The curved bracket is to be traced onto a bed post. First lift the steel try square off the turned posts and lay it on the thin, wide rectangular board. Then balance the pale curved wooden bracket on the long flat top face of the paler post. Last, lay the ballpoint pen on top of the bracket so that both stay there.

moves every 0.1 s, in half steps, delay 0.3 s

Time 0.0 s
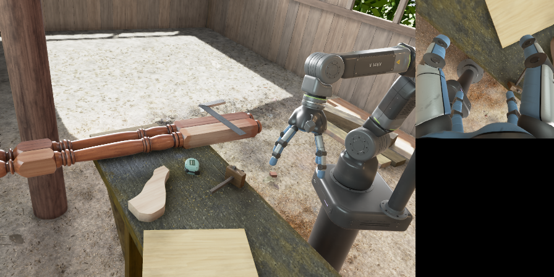C530 R574623445492597476453518586150t500414647i586500647m500586647r414500647e665563493

hold
Ri503500499r497500499
Ri511500495r489500495
Ri517500491r483500491
Ri521500487r479500487
Ri517500489r483500489
Ri512500492r488500492
Ri507500494r493500494
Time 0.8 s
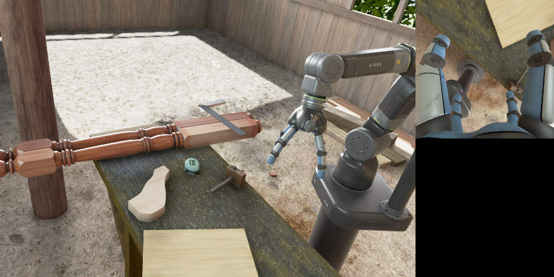C530 R574623445492597476453518586150t500414647i601500639m500586647r399500639e665563493

Ri504500496r496500496
hold
Re496498510
Re490494524
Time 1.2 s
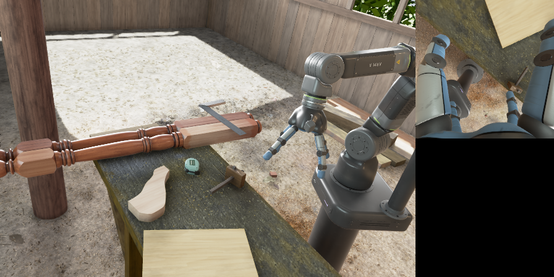C530 R574623445492597476453518586150t500414647i613500631m500586647r387500631e665563493

Re485490536
Re483490538
Re483492536
Rt500501500e485494532
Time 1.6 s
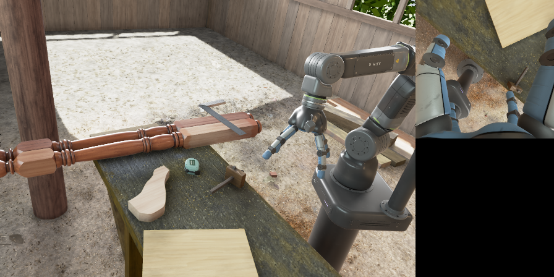C530 R574623445492597476453518586150t500414647i614500629m500586647r386500629e663562496

R492496516500504504500t500506500m500494500e502498516
R481488540498508510500t500512500m500489500e530502492
R473486562498512522500t500512500m500489500e561510469
R469488574497516532500t500509500m500490500e581516461
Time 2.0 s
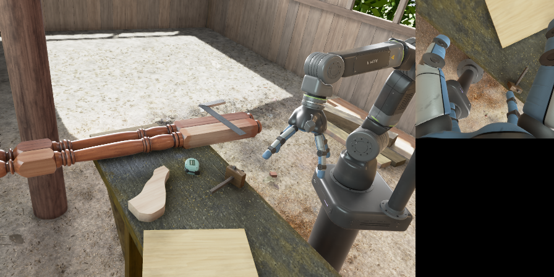C530 R574623446492597476453518586150t500416647i614500629m500584647r386500629e661561502

R467494581499520534500t500506500m500489500e576516475
R462496593501522532500t500505500m500489500e556512491
R458498603504524522500t500505500m500489500e528506500
R456500611506526512500t500506500m500489500e502500502
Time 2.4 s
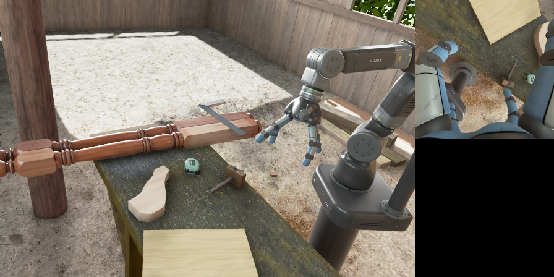C530 R568621458474593476459512590125t500429647i614500629m500570647r386500629e673563497

R454502617506528504500t500507500m500489500e482498496
R454500619504530500500t500508500m500489500
R456500623502532500500t500508500m500489500
R458500623502532500500t500508500m500488498
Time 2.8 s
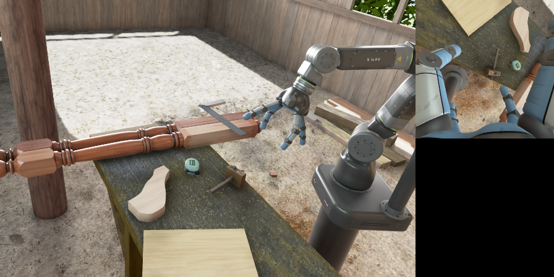C530 R560621478461591483473506596104t500436647i614500629m500557647r386500629e675564497

R460500625502534500500t500508499m500488493e458498489
R462500625502534500500t500507500m500488490e452500483
R464500625502534500500t500510500m500489488e448500481
R468500626500534500500t500512495m500496494e444500487
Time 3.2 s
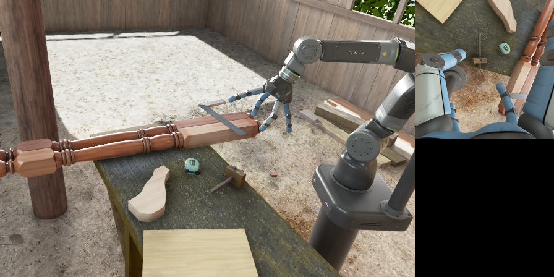C530 R552621501459591492493505600080t500446647i614500629m500543645r386500629e669563496

R468500624500536502500t500512491m500496495e442500495
R472500626500536502500t500511488e442500505
R474500622500534502500t500509493i500500501m500496497r500500501e450496529
R476500620500532502500t500509500i498500502m500489495r502500502
